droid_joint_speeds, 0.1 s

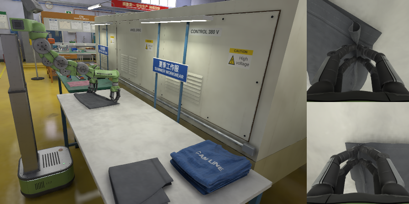R joints -4 42 17 24 149 99 -35, 656 -162 41, 0 0 -100, -99 -15 0, 0, tips 18 -3 147, 18 11 147, -18 10 147, -18 -4 147. L joints 3 16 26 55 131 139 -27, 529 204 41, -18 -8 -98, 86 47 -20, 0, tips 17 4 147, 18 -11 148, -18 -10 147, -18 6 148. Torso joints 761. Base. Camera 35 -1884 667, 49 81 -33, 86 -51 5

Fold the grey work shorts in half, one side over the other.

[0.00, 0.90, -0.98, -0.36, 0.24, -0.58, 0.24, 1.00, 0.000, 0.000, 0.000, 0.000, 0.000, 0.000, 0.000, 0.000, 0.000, 0.000, 0.000, 0.000, 0.03, 0.31, -0.20, -0.28, 0.12, -0.11, 0.07, 1.00, 0.000, 0.000, 0.000, 0.000, 0.000, 0.000, 0.000, 0.000, 0.000, 0.000, 0.000, 0.000, 0.000, 0.000, 0.000, 0.00]
